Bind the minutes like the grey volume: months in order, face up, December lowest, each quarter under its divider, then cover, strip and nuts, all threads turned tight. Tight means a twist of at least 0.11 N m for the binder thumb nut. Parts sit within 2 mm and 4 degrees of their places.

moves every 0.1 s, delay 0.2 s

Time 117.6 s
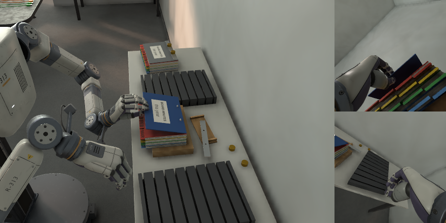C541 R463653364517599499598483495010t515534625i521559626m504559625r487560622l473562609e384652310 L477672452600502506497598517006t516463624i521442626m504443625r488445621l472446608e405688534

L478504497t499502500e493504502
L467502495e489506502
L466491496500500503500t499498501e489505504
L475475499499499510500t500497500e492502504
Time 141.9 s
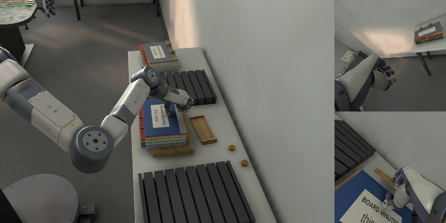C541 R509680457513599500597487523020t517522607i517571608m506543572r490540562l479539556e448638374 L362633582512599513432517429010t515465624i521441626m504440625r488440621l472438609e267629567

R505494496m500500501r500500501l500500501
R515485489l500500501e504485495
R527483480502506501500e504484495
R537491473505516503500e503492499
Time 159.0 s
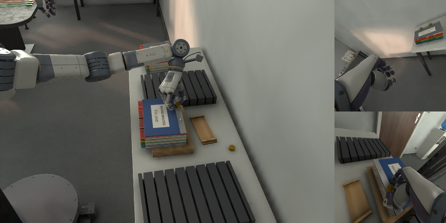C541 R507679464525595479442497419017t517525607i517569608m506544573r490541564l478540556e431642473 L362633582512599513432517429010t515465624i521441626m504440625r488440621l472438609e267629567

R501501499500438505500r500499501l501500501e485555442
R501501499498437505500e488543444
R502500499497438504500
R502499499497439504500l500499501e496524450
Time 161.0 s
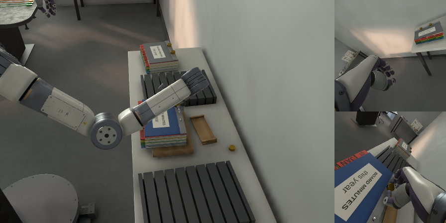C541 R508679466498600504468496595011t518528607i518565608m506544574r490540566l478539559e450654411 L362633582512598513432517429010t515465624i521441626m504440625r488440621l472438609e267629567

R500500499500500500500t501510497i502491495m500500497r500500497l501500497
Rt501511496i502490495m500500497
R500500499500501500500t501511496i502488495m500500497r500500497l501500497
R500500499500510500500m500500497r500500497
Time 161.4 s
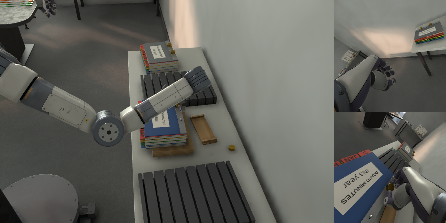C541 R508679466499600503466497594010t517529606i518563607m506544572r490540564l479539558e450654411 L362633582512599513432517429010t515465624i521441626m504440625r488440621l472438609e267629567

R500500499500523500500m500500497l501501498
R500501499500538500500m500500497r500500497l500500498e477527488
R500501499500550500500i502488494m500500497l500500498
R500501498500556500500
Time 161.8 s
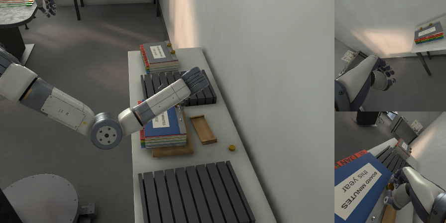C541 R508679466499600503480497598009t517530606i518563608m506544569r490540561l479539555e448657409 L362633582512599513432517429010t515465624i521441626m504440625r488440621l472438609e267629567

R500501498500559500500m500500497r500501497l500501498e466530501
R500501498500560500500
R500501498500560500500
R499501498500560500500m500501498r500501499l500501499e477517533
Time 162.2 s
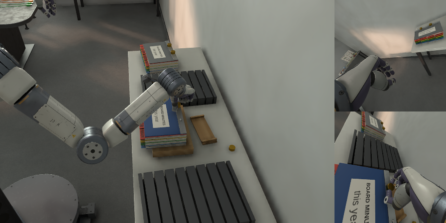C541 R508679465501600503550497586009t517530606i518563608m506544565r490540559l479540553e435669406 L362633582512599513432517429010t515465624i521441626m504440625r488440621l472438609e267629567

R499501499499559500500
R499500500499559500500
R499500500499559500500r499501499
R499500500499558500500
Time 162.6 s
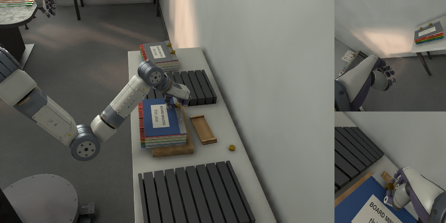C541 R508679464503600501597497522009t518530606i518563608m506545563r490541557l478541551e426676418 L362633582512599513432517429010t515465624i521441626m504440625r488440621l472438609e267629567

R499500500499559500500
R500500500499559500500
R500500500499559500500
R501500499499559500500e509459560
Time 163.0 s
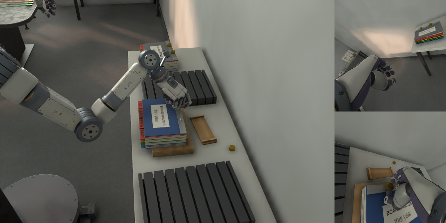C541 R507679464503600499583497444009t518530606i518563608m506545562r490542556l478541551e425673438 L362633582512599513432517429010t515465624i521441626m504440625r488440621l472438609e267629567

R501500499500559500500e506446568
R501501500500556501500e510436560
R501501499499549501500t501512494r500501500e519433541
R500501499499542501500t501508497i501493497e524439523
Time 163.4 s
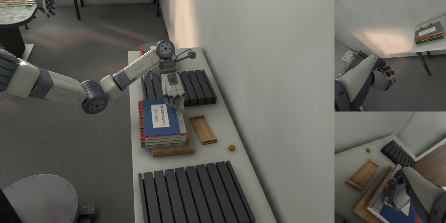C541 R507679465502600497515497401010t517529607i518562608m506545562r490542556l478541551e429658461 L362633582512599513432517429010t515465624i521441626m504440625r488440621l472438609e267629567

R500500499500530501500t500502499i500498499r500500499e521455509
R500500499501518501500t500498500i500501500r500499500
Rt500496501i500504500
Rt500495500i500505500e503496500
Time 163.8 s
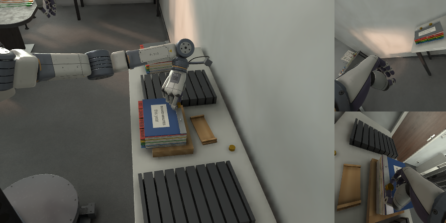C541 R507679465499600496458496409010t517529607i518562608m506545562r490543556l478541551e437635473 L362633582512599513432517429010t515465624i521441626m504440625r488440621l472438609e267629567

R500501500501501500500
Rt500498499
Rt500500499m500500501
Rt500502500m500499505r500499502l501498502
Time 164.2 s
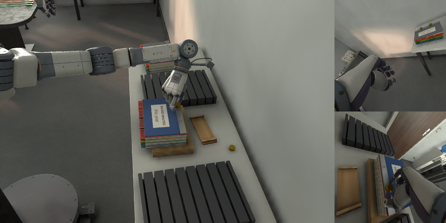C541 R506679465499600497452496412017t517524607i518567608m506545562r490542556l478541551e438632472 L362633582512598513432517429010t515465624i521441626m504440625r488440621l472438609e267629567

Rt500502500i499501500m500498507r500499506l500498505
R500499500500496500500m500499508r500499505l500499504
R500500499500484500500m500500506l500500503e487519503
R500501499500470500500m500500504r500500502l501500502e476537501
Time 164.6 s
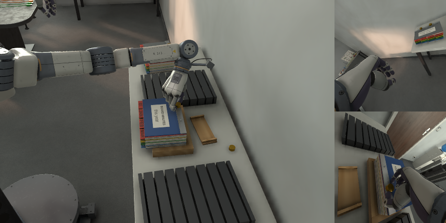C541 R507679465499600497452497412016t517524607i518568608m506544567r490541559l479540553e439632472 L362633582512599513432517429010t515465624i521441626m504440625r488440621l472438609e267629567

R501500499500456500500r500500502e469554491
R501499499500445500500m500500501r500500502l500500502e468565476
R501500499500441500500r500500502l500500502e476567458
R501501500500439500500t500501499r500500502e483560446
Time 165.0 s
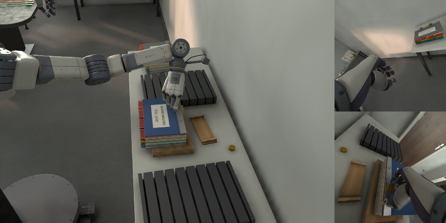C541 R507679464500600497487497401016t517525607i517569608m506543573r490540563l479539557e431645472 L362633582512599513432517429010t515465624i521441626m504440625r488440621l472438609e267629567

R501501500500438500500e486548446
R501500500500438500500
R502499499500440499500m500500501r500500501l501500501e495529447
R502499499500440499500e504521441
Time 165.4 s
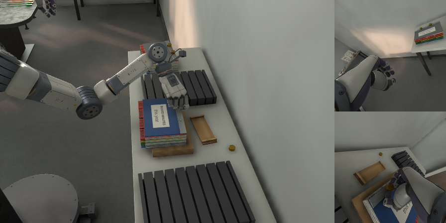C541 R508680464502600498565497424016t517525606i517569608m506543573r490540565l478539559e422668454 L363633582512599513432517429010t515465624i521441626m504440625r488440621l472438609e267629567

R503500498501440500500
R503500499501439501500
R503499499501440500500
R503499499501440500500
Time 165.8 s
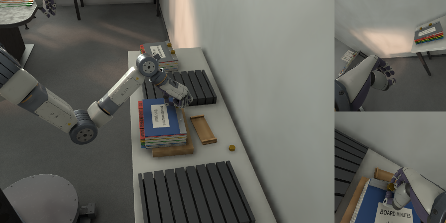C541 R508680465503600499600497508015t517526606i517569608m506543574r490540566l479539559e422678428 L362633582512598513432517429010t515465624i521441626m504440625r488440621l472438609e267629567

R503498499502441501500
R503499499502441501500
R503498499502441501500e537472486
R503498499502444501500t500505501i500495500
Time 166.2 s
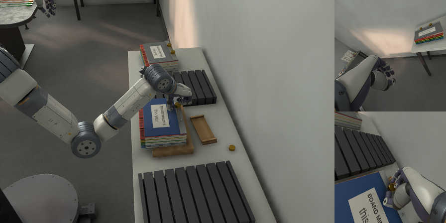C541 R508680466502600501568498573015t517526606i517569608m506543574r490540566l479539559e429674416 L362633582512598513432517429010t515465624i521441626m504440625r488440621l472438609e267629567

R503497499501452501500
R503498499501466500500t500499500i501495500
R503498499501482500500t499498499i501495499
Ri501495500
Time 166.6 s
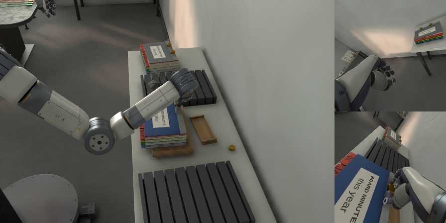C541 R508680466500600502492498600011t518528607i517565608m506543574r490540566l479539559e445661413 L362633582512599513432517429010t515465624i521441626m504440625r488440621l472438609e267629567

Rt499500499i500499499
Rt500506498i501495497m500500498r500500499l500500499
Rt501510497i502492495m500500497r500500497l500500497
R501499499500510500500t501512496i502489494m500500497
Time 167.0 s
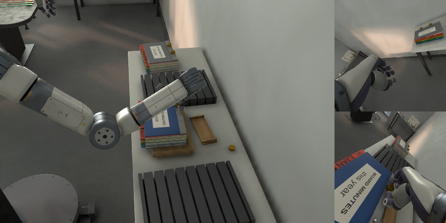C541 R508680466500600503481497598012t517525606i518562609m506543574r490540566l479539559e446659413 L362633582512599513432517429010t515465624i521441626m504440625r488440621l472438609e267629567

R500500499500522500500t501510496m500500497r500500497
R500500499500538500500t501511496i502487494m500500497r500500497l501501498e475526497
R501501499500551500500i502487494m500500497l501501498
R501501498500559500500m500500497r500500497l501501498e463531507
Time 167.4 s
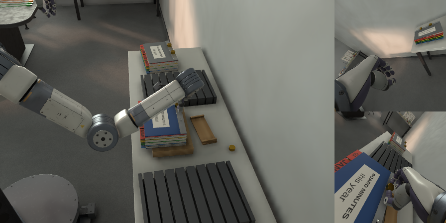C541 R508680466500600503496497600009t517529606i518563608m506543571r490540563l479539557e444662412 L363633582512599513432517429010t515465624i521441626m504440625r488440621l472438609e267629567

R500501498501561500500m500500497r500500497l500500498
R500501498501562500500
R500501498500562500500m500500497r500501497l500500498e472515534
R500501498499562500500
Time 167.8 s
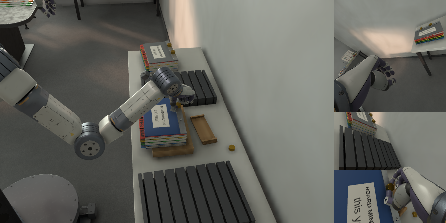C541 R509679465502600502565497576009t517529607i519563608m506543567r490540560l479540554e431674415 L362633582512598513432517429010t515465624i521441626m504440625r488440621l472438609e267629567

R499501498499561500500e489501538
R499501498499561500500m500501498r500501499l500501499e504493525
R499501498499561500500e512487526
R499501497499562500500
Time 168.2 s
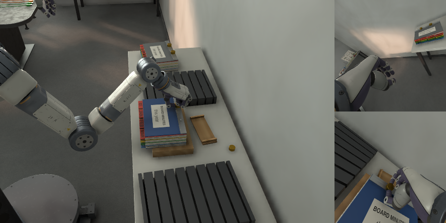C541 R508679464503600500600497501009t518529607i519563609m506543564r490541557l479540552e422677429 L362633582512599513432517429010t515465624i521441626m504440625r488440621l472438609e267629567

R499501498500562500500m500501500r499501499l500501499
R500501499499562500500e510467555
R501500498499561500500e507456564
R500500498499558500500e506446565
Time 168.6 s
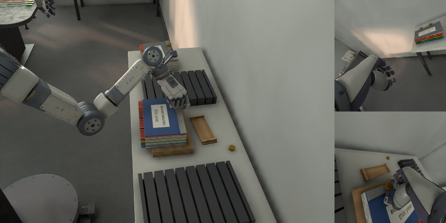C541 R507680464502600498567497426009t517529607i519562608m506545563r490542556l478541551e427671444 L362633582512598513432517429010t515465624i521441626m504440625r488440621l472438609e267629567

R500501498499553501500e510438554
R500501499499546501500t502509496i501492496e517438536
R500501499500533501500t501503499i500498499e517453519
R500501498500520500500t500499500i500501500e512472508
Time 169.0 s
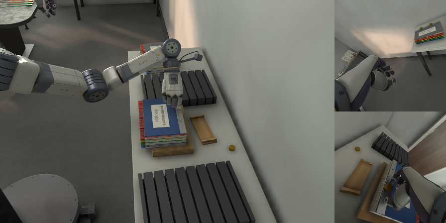C541 R507679464500600497495497400010t516528608i519561608m506545563r490542556l478542551e430651467 L362633583512599512432517429010t515465624i521441626m504440625r488440621l472438609e267629567

Rt500496501i500504500
Rt500494500i500507500m500500501r500500501
R500501498501501501500t501495500i499507500m500499505r500498503l500499501
Rt501497497m500498507r500498506l501498505
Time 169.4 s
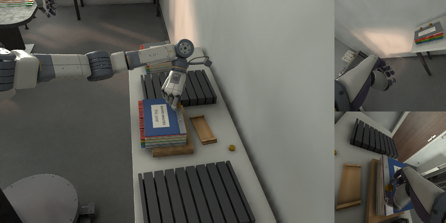C541 R506679465499600496463496407012t516526609i519562608m506545563r490542556l478542551e435637473 L363633582512599513432517429010t515465624i521441626m504440625r488440621l472438609e267630567

Rm500498508r500499504l500498504
Rt500501498i499500499m500500506r500500503l501498506
Rt500504500m500500504r500500502
R500500500500497500500l501499504
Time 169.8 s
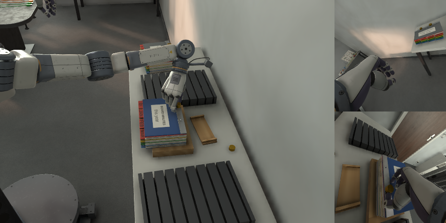C541 R506680464499600497462496408020t517521607i518569608m506543570r490540561l478540555e436637472 L363633582512599513432517429010t515465624i521441626m504440625r488440621l472438609e267629567

R500500500500486500500r500500502e489516499
R501500500500473500500t501502500m500500501r500500502e481533494
R501500500500458500500r500500502e475552482
R502500500500447500500t500502499r500500502e476562467
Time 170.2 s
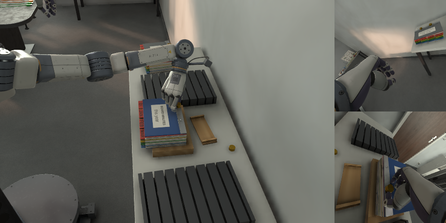C541 R507680464499600497469496405017t517524607i517568607m506543574r490540563l479539559e434640472 L363633582512599513432517429010t515465624i521441626m504440625r488440621l472438609e267629567

R501500501500441500500r500500502e476559459
R501500501500440500500t499502499e479549457
R501500500501439500500
R502500500501440500500e485533458
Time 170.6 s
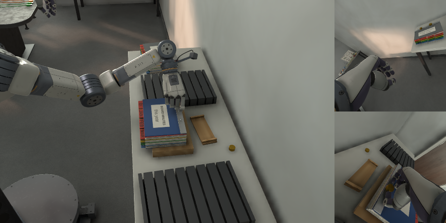C541 R507680464501600497533497406016t517525606i517569607m506543574r490540565l479539559e425661462 L362633582512599512432517429010t515465624i521441626m504440625r488440621l472438609e267629567

R502499500501441499500t500499500e497527447
R502499499500440499500
R502500499500440500500e509512446
R502500500501440500500
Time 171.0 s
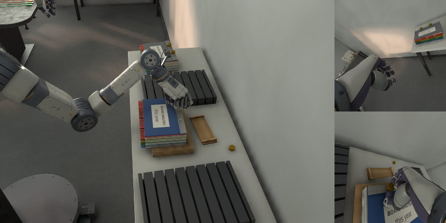C541 R508680465503600499592497461015t517526606i517569607m506543574r490540566l479539559e419675444 L362633582512599512432517429010t515465624i521441626m504440625r488440621l472438609e267629567

R502499500501441500500
R502499500502441500500
R502499500502441501500
R502499500502441501500e534478478
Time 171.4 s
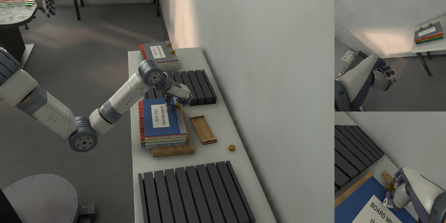C541 R508680465503600500591497541016t517525606i517569607m506543574r490540566l479539559e424677425 L362633582512598513432517429010t515465624i521441626m504440625r488440621l472438609e267629567

R501498500501440501500
R501498501501443500500t501504500i501495500
R501498500502453500500
R501499500502464501500
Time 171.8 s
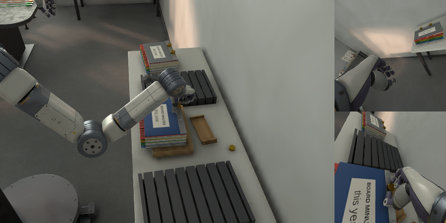C541 R508680465501600502531498595016t517525606i517569607m506543574r490540566l479539559e437669414 L362633582512598513432517429010t515465624i521441626m504440625r488440621l472438609e267629567

R500499500501480501500t499498500i500495500
Rt499500499i500498499
R500499500500499500500t500505498i501494497m500500497r500500498l500501498
Rt501511496i502491495r500500497l501500497
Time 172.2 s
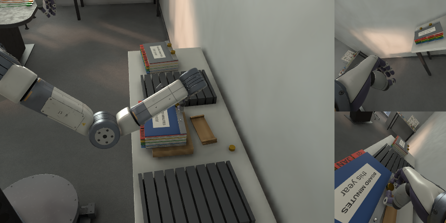C541 R508680466499600504480496598011t518528606i518564608m506543574r490540566l479539559e447659414 L362633582512599513432517429010t515465624i521441626m504440625r488440621l472438609e267629567

Ri502490495m500500497
R500500499500508500500t501511496i502489495m500500497r500500497l501501497
R500500499500521500500i502488495m500500497r500500497l501500497e485516499
R500501499500537500500m500500497
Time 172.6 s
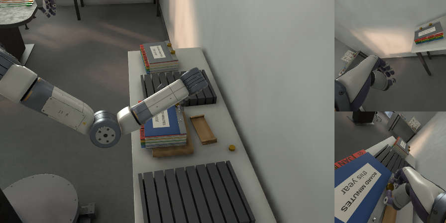C541 R508679466499600504479496598009t518529606i518563607m507543571r490540564l479539557e447659414 L362633582512599513432517429010t515465624i521441626m504440625r488440621l472438609e267629567

R500501499500550500500m500500497r500500497l500500498
R500501498500558500500e463532505
R500502498500562500500i502488494m500500497r500501497l500501498
R500502498500562500500
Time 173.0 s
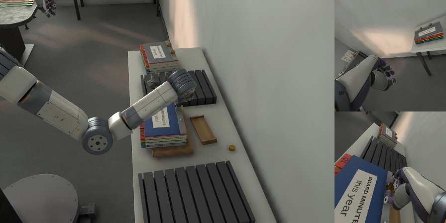C541 R509679465501600503523497597009t518529606i518563608m507543568r490540560l479539554e438667414 L362633582512598513432517429010t515465624i521441626m504440625r488440621l472438609e267629567

R499501498499562500500m500500497r500501498e470516532
R499502498499562500500m500501498r500501498l500501499
R499501498499562500500
R498501499499562500500e501494527
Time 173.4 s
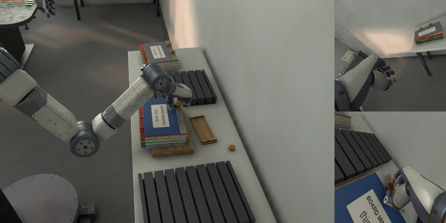C541 R508679464503600502588497547009t518530606i518563608m507543565r490541558l479540552e425677422 L362633582512598513432517429010t515465624i521441626m504440625r488440621l472438609e267629567

R498501499499562500500m500501499r499501499l500501499e513488522
R499501498499561500500
R499501499500562500500
R499501499500562500500
